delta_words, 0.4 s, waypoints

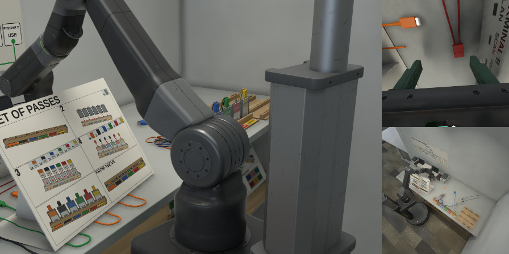R -405 458 1196, 5 100 8, -85 0 52, 84. Base. Camera 1413, 0 31 95, 100 0 0

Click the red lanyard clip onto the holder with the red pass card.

R left 6 down 40 near 3 ccw 1 B500500500
